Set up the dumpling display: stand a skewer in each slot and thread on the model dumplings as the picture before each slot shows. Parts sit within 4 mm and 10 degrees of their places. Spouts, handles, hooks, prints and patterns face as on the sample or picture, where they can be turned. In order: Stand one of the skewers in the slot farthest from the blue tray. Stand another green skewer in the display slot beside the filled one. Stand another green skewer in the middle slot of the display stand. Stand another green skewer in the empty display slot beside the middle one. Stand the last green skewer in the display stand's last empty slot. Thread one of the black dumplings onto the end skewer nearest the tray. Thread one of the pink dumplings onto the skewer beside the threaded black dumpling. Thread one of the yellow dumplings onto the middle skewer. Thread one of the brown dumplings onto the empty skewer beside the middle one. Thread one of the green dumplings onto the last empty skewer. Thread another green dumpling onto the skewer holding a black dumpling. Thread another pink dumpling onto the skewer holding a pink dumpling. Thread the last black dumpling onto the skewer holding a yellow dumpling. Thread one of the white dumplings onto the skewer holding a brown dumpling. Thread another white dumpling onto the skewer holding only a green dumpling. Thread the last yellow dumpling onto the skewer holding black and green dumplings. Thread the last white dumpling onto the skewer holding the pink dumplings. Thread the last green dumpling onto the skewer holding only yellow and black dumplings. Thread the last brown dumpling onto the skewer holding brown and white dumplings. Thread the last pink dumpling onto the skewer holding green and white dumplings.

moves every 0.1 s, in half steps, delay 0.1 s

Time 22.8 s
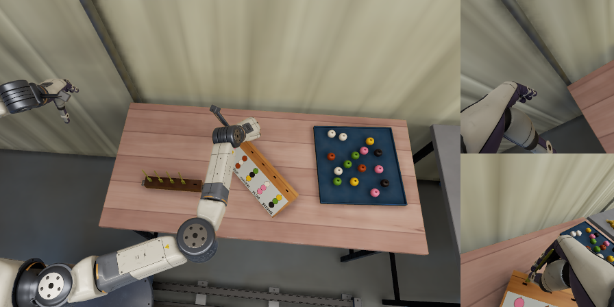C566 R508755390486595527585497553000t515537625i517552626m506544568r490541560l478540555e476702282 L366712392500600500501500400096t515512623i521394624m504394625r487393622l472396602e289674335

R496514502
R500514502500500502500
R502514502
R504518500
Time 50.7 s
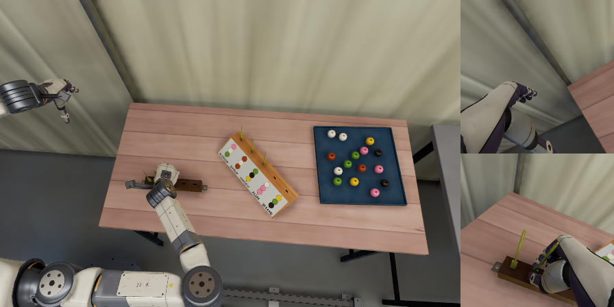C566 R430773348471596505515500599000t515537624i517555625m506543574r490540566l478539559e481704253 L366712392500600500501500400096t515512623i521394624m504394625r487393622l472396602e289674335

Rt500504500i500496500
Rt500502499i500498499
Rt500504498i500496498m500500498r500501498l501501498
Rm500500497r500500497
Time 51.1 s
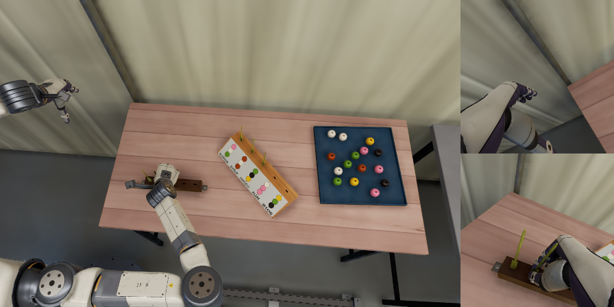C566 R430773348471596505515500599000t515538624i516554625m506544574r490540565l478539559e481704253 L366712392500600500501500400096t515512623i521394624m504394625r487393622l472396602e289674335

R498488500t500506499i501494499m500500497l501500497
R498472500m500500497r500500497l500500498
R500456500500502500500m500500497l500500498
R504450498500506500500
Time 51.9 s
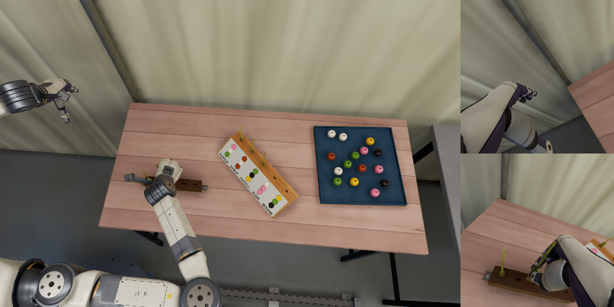C566 R440760349472596510531500595000t515539625i516553626m506544568r490541560l478541555e480704245 L366712392500600500500500400096t515512623i521394624m504394625r487393622l472396602e289674335

R612486500500528500500e495504462
R616490502500526498500e494504472
R614494502502522498500
R614496502502522498500
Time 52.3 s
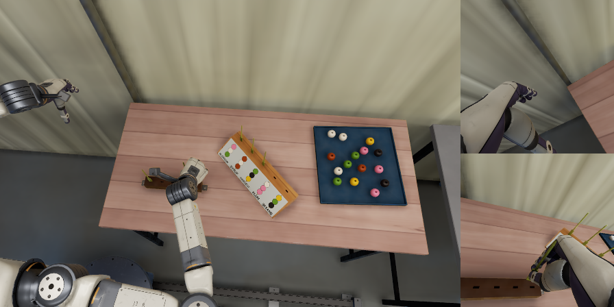C566 R464757349475596515548499588000t515539625i516553626m506544568r490541560l478541555e479705238 L366712392500600500501500400096t515512623i521394624m504394625r487393622l472396602e289674335

R616496502500522500500
R614496502500522500500
R612496502500522498500
R614496502500524498500
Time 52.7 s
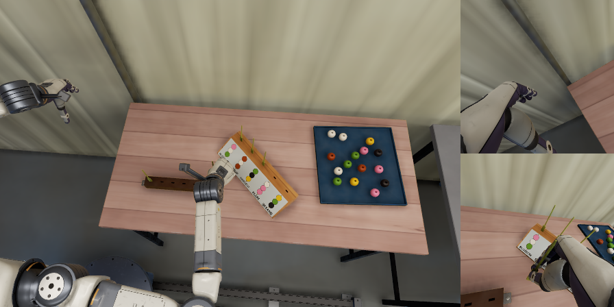C566 R488756349477596519561499579000t515539625i516553626m506544568r490541560l478541555e479704238 L366712392500600500501500400096t515512623i521394624m504394625r487393622l472396602e289674335

R614496504502522498500e501508516
R614496502502522498500
R614496502500524498500
R612496502500524500500
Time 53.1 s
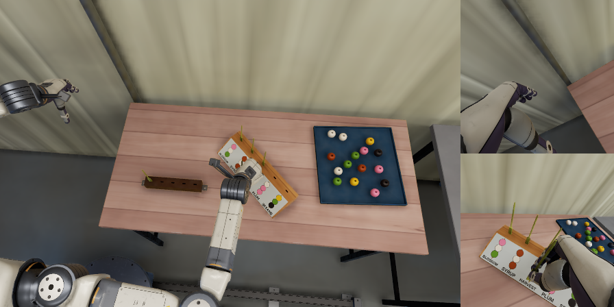C566 R512756350481595523573498568000t515539625i516553626m506544568r490541560l478541555e480704243 L366712392500600500501500400096t515512623i521394624m504394625r487393622l472396602e289674335

R610496503500524498500
R606496503500522498500
R588496502500520498500
R562498500502514498500
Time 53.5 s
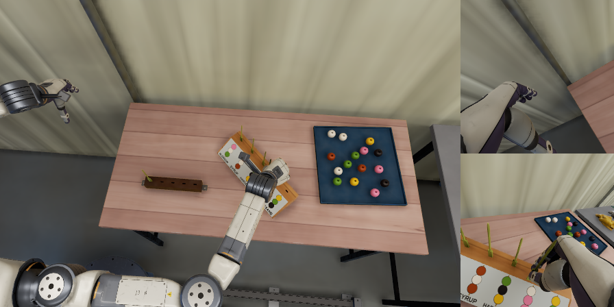C566 R534755350485595526583498556000t515539625i516553626m506544568r490541560l478541555e481703252 L366712392500600500501500400096t515512623i521394624m504394625r487393622l472396602e289674335

R534500500502508498500
R514500501
hold
R500500500
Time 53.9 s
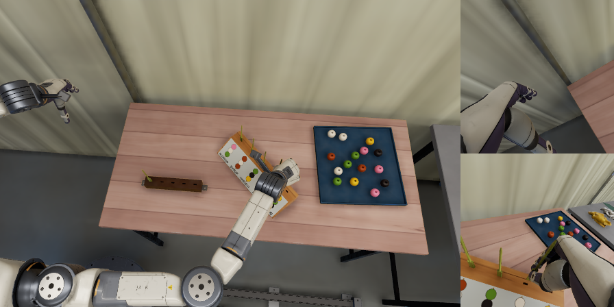C566 R539755351486595527585497553000t515539625i516553626m506544568r490541560l478541555e481703254 L366712392500600500501500400096t515512623i521394624m504394625r487393622l472396602e289674335

hold
R496504498500502500500
R490508495502504502500
R488512495502504502500
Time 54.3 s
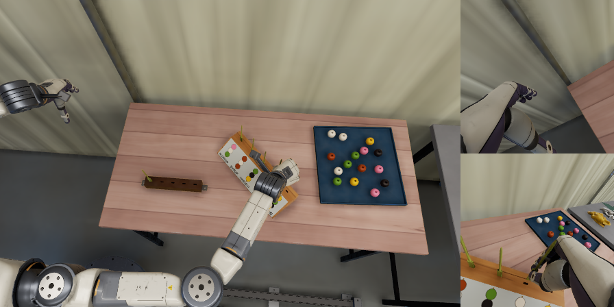C566 R538755350486595528586497551000t515539625i516553626m506544568r490541560l478541555e481703253 L366712392500600500501500400096t515512623i521394624m504394625r487393622l472396602e289674335

R492514497502504502500
R498516500
R504516500
R506516500t502505498
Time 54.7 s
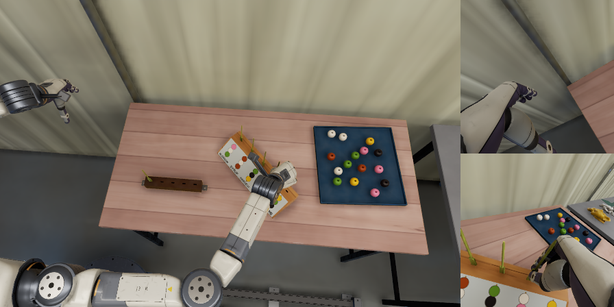C566 R537759350486595529587498550000t515539625i516553626m506544568r490541560l478541555e481703253 L366712392500600500501500400096t515512623i521394624m504394625r487393622l472396602e289674335

R506518500
R504518500
R500516500
R500516500
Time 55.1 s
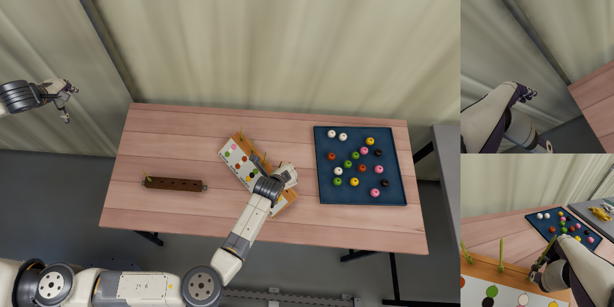C566 R538762350486595529587498550000t516539624i516553626m506544568r490541560l478541555e481703254 L366712392500600500501500400096t515512623i521394624m504394625r487393622l472396602e289674335

R500508502
R500502500
hold
hold
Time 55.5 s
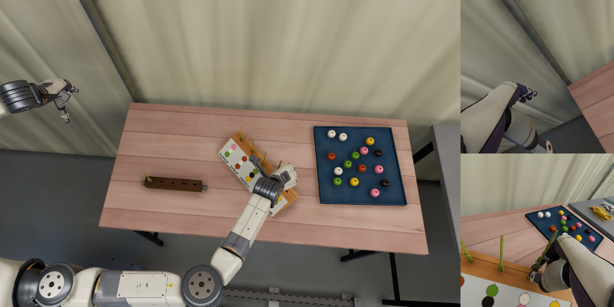C566 R538763350486595529587498550000t516539624i516553626m506544568r490541560l478541555e481703254 L366712392500600500501500400096t515512623i521394624m504394625r487393622l472396602e289674335

Rt499505499
R500498500
R500486500
R502476502
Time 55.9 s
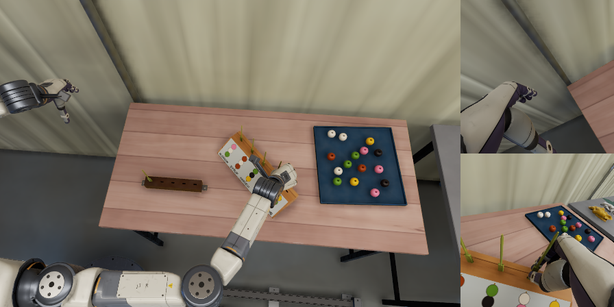C566 R538762350486595529587498550000t515539625i516553626m506544568r490541560l478541555e481703254 L366712392500600500501500400096t515512623i521394624m504394625r487393622l472396602e289674335

R504470502
R504472502
R502484502
R502494502
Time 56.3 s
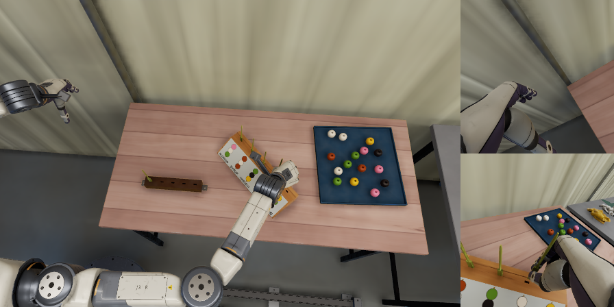C566 R538756350486595529587498550000t515539625i516554626m506544568r490541560l478541555e481703254 L366712392500600500501500400096t515512623i521394624m504394625r487393622l472396602e289674335

hold
hold
R492508497502498498500
R488514495506498498500
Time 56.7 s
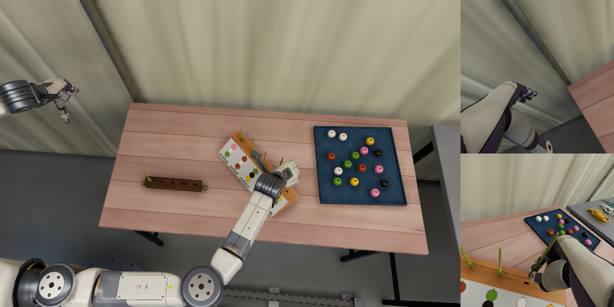C566 R538757351486595529586497550000t515539625i516554626m506544568r490541560l478541555e481703253 L366712392500600500501500400096t515512623i521394624m504394625r487393622l472396602e289674335

R490518493506498498500
R496516498
R500516500
R504518502
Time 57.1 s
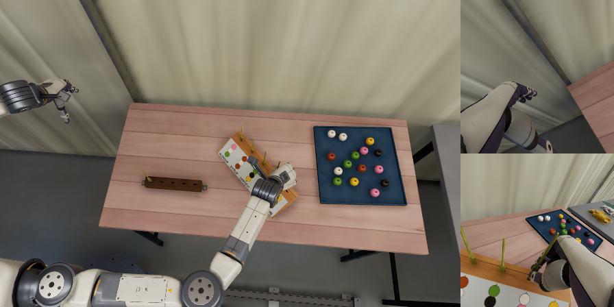C566 R537760350487594532586495551000t515539625i516554626m506544568r490541560l478541555e481703251 L366712392500600500501500400096t515512623i521394624m504394625r487393622l472396602e289674335

R506518500
R506518500
R502516500
R500514500
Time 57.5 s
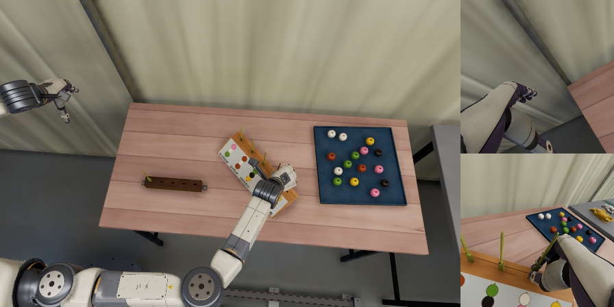C566 R538764350487594532586495551000t515539625i516554626m506544568r490541560l478541555e481703253 L366712392500600500501500400096t515512623i521394624m504394625r487393622l472396602e289674335

hold
hold
hold
R500510500
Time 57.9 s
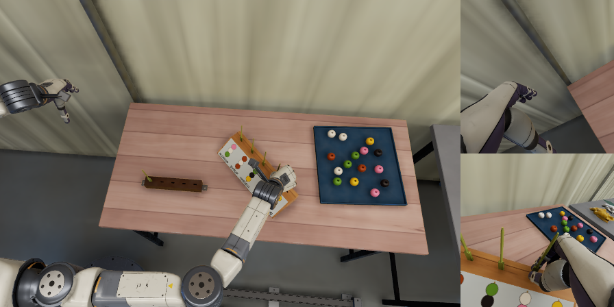C566 R538765350487594531586495551000t515539625i516554626m506544568r490541560l478541555e481703253 L366712392500600500501500400096t515512623i521394624m504394625r487393622l472396602e289674335

R500520500
R500526500
R500522500
R500514500
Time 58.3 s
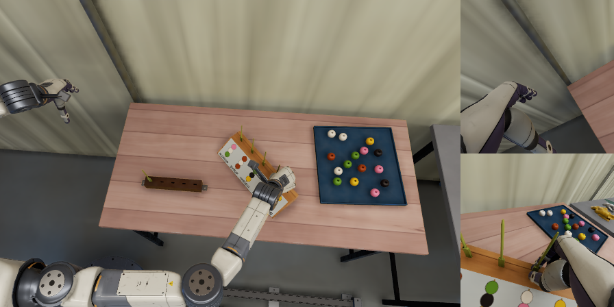C566 R538769350487594531586495551000t515539625i516553626m506544568r490541560l478541555e481704255 L366712392500600500501500400096t515512623i521394624m504394625r487393622l472396602e289674335

hold
hold
hold
Rt500503499i501495498
